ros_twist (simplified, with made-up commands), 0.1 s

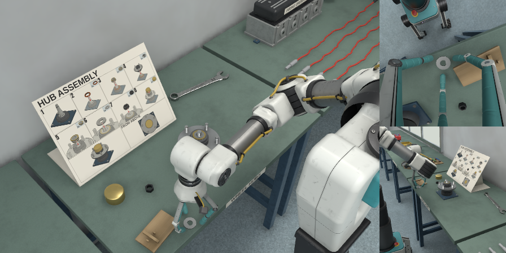R 344 69 17, 0 0 -100, 76 65 0, 53, tips 0 -33 200, 29 17 199, -29 16 200. Base. Camera -103 490 1043, 51 -48 -72, -68 -73 0

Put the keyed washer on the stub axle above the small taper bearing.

twist: {linear: {x: 0.000, y: 0.000, z: 0.000}, angular: {x: 0.00, y: 0.00, z: 0.00}}
gripper: {position: 0.053}
thumb: {thumb_x: 0.000, thumb_y: 0.000, thumb_z: 0.000}
index: {index_x: 0.000, index_y: 0.000, index_z: 0.000}
middle: {middle_x: 0.000, middle_y: 0.000, middle_z: 0.000}
cmd_vel: {linear: {x: 0.000, y: 0.000}, angular: {z: 0.00}}
